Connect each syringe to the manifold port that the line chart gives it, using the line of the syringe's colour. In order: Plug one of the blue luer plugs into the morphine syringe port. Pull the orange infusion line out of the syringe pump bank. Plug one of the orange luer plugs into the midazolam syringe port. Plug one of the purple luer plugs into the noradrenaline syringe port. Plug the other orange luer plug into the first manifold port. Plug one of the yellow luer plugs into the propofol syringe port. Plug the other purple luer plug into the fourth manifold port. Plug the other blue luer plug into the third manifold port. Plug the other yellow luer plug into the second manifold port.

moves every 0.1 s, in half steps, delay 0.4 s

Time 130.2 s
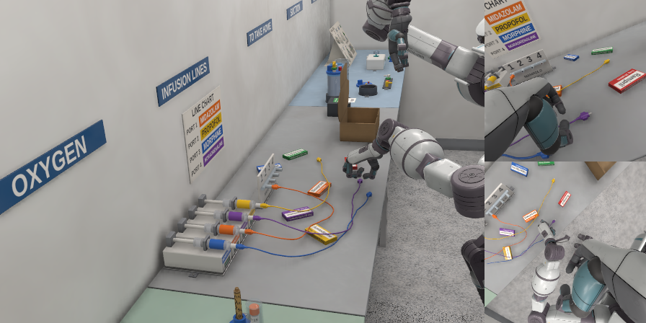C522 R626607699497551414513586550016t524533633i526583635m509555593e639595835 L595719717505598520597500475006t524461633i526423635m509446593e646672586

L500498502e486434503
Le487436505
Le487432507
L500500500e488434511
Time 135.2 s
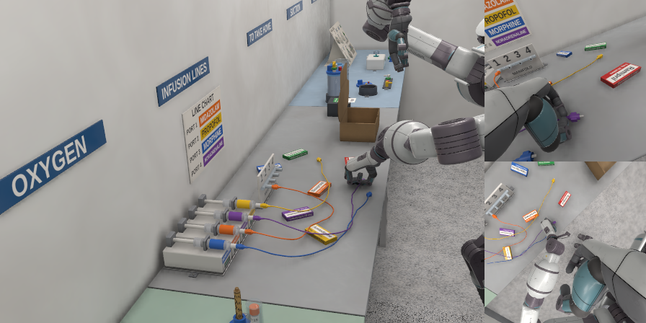C522 R626607699497551414513586550016t524533633i526583635m509555593e639595835 L595729722506598521596500472000t524454633i528434636m509446584e634639595

L482472492531462501500t500497499e524550470
L476478493531458499500m500500499e518554481
L468482495530456495500e511550493
L462488496526456490500
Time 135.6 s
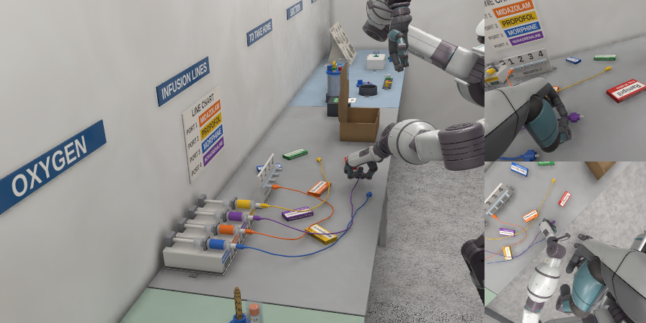C522 R626607699497551414513586550016t524533633i526583635m509555593e639595835 L594722722502595531598503483000t524454633i528434636m509445583e637641590

L458490497524458486500
L454492498521458483500m500500501
L454492498517458477500e482512529
L452492499515458474500e477502534
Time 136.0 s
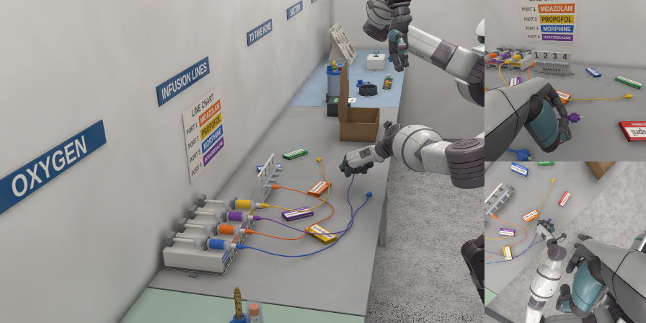C522 R626607699497551414513586550016t524533633i526583635m509555593e639595835 L587715722490584553598501518000t524454633i528434636m509445583e641652586

L451488499512460473500e476500536
L451490499510460471500e474500539
L448490498509462469500e475496541
L449488500509462467500e475492541
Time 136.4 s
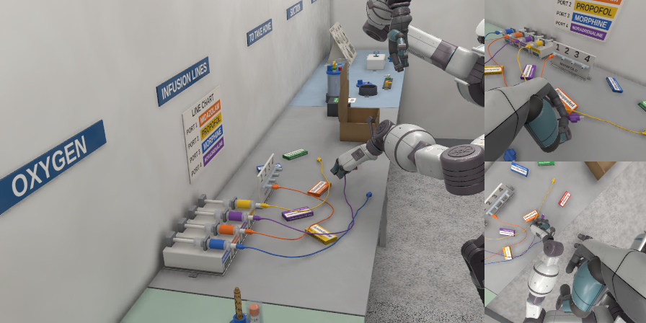C522 R626607699497551414513586550016t524533633i526583635m509555593e639595835 L577713722483578561586482547000t524454633i528434636m509445583e640658590

L449488500508464465500e474492545
L449490500508466463500e474492547
L447488500506468462500
L447490500505470460500
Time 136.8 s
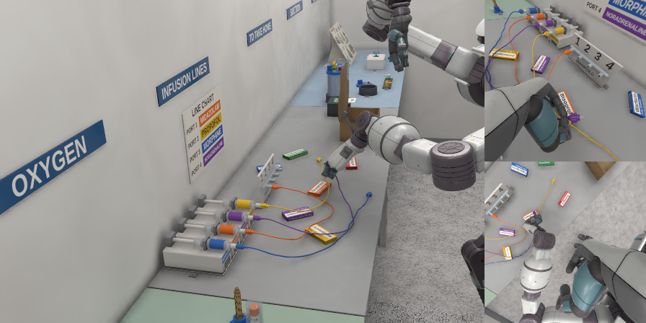C522 R626607699497551414513586550016t524533633i526583635m509555593e639595835 L567711721482576562566462565000t524454633i528434636m509445583e634658598

L445494502505472458500
L446498504503474458500
L448502508501478461500
L451506509503482469500
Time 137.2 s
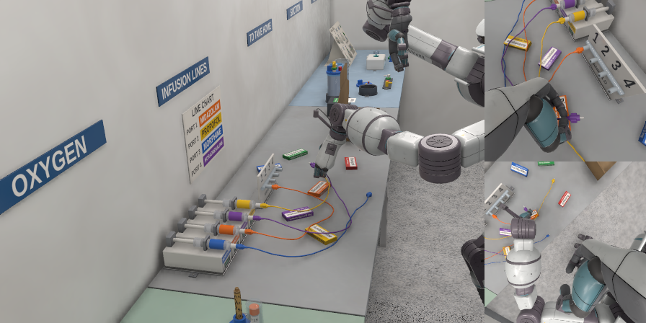C522 R626607699497551414513586550016t524533633i526583635m509555593e639595835 L555708721488577563529442576000t524454633i528434636m509445583e629656608

L455508510501488479500
L461510511
L471508509
L486504503
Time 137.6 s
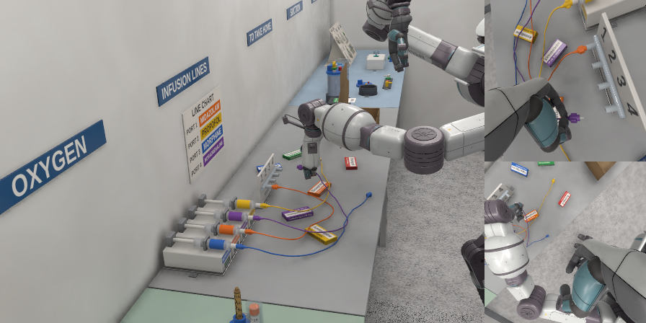C522 R626607699497551414513586550016t524533633i526583635m509555593e639595835 L544708723500577564495436577000t524454633i528434636m509445583e623656625

hold
hold
hold
L497500503499494496500
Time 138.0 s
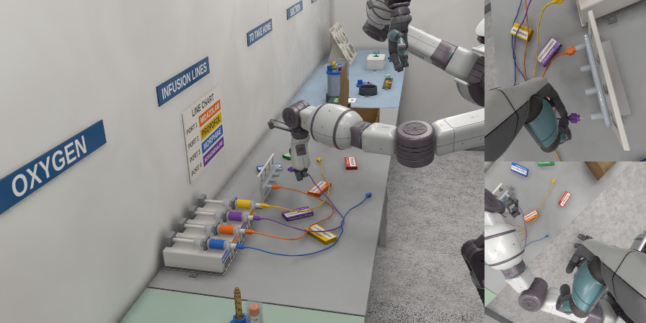C522 R626607699497551414513586550016t524533633i526583635m509555593e639595835 L537709725503576564488436576000t524454633i528434636m509445583e620655637

L493498506498490492500
L493498506498490492500e493486524
L495498503496492493500
L495498503497494497500
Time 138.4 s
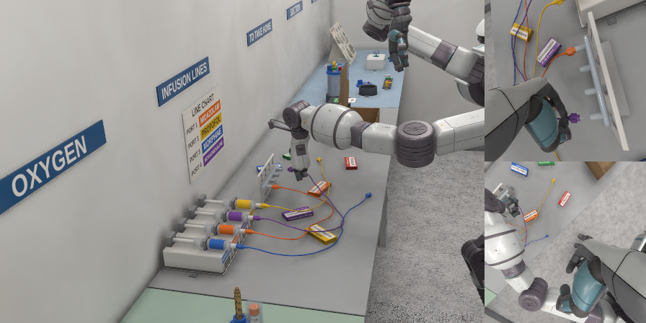C522 R626607699497551414513586550016t524533633i526583635m509555593e639595835 L537709725502577564488436576000t524454633i528434636m509445583e620655637

L495500503
hold
hold
hold
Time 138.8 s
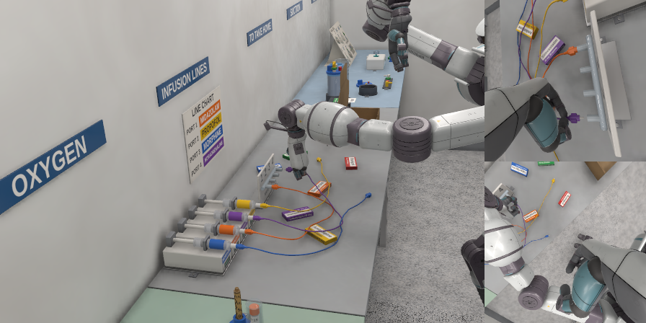C522 R626607699497551414513586550016t524533633i526583635m509555593e639595835 L535709726502578563479439576000t524454633i528434636m509445583e619653642

L498500500
L497500503
L495500503500500498500
L493500504
L489500505
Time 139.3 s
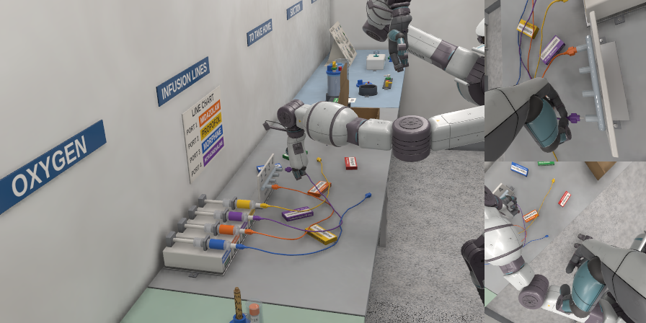C522 R626607699497551414513586550016t524533633i526583635m509555593e639595835 L535709726502578563479439576000t524454633i528434636m509445583e619653643

L488500503
hold
Li500504498m500500499
L496502501
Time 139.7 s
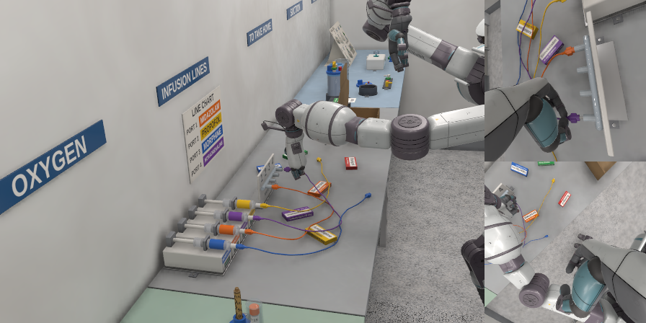C522 R626607699497551414513586550016t524533633i526583635m509555593e639595835 L534709726502578563478439576000t524454633i528434636m509445583e618653646

hold
Lt503496498
L492502500501502504500i501504498
L486504501503504505500t503495498i501505498m500500499
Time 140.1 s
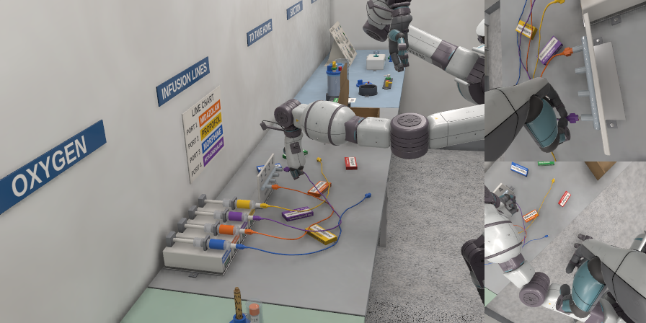C522 R626607699497551414513586550016t524533633i526583635m509555593e639595835 L533709727502578563478439576000t522454633i528434635m509445583e618652647

L484504502507504504500m500500498
L482506500513504503500
L481506498518502500500t505495498i501506497m500500498
L479504499521500495500
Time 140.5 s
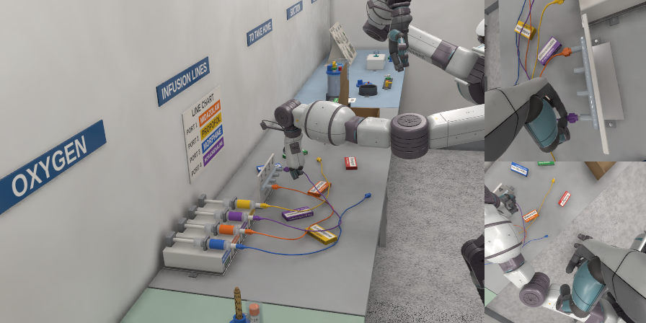C522 R626606699497551414513586550016t524533633i526583635m509555593e639595835 L532709727502577563480438576000t521453633i528434635m509445582e618652647

L479504499525500494500
L480504501525500492500
L484504500523500493500
L484500502519498495500
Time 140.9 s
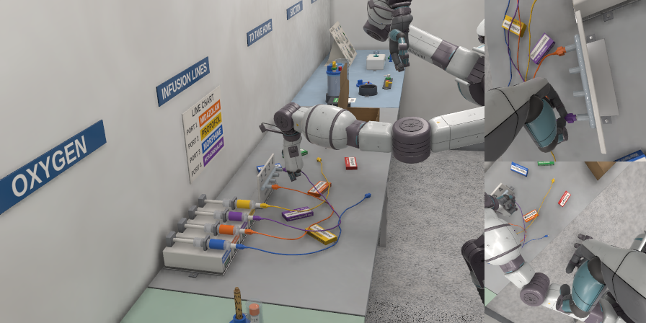C522 R627606699497551414513586550016t524533633i526583635m509555593e639595835 L531709727503570571482430570000t518452632i528434636m509445580e619655645

L488500501512498497500t507496498i501507497m500499499
L494500499
L501500496
L509498494
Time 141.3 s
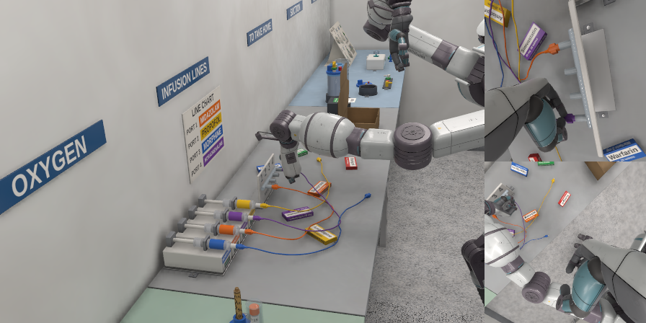C522 R627606699497551414513586550016t524533633i526583635m509555593e639595835 L530709728507557582478421557000t517451632i528434636m509445580e620660643

L511498495
L511498495
hold
hold
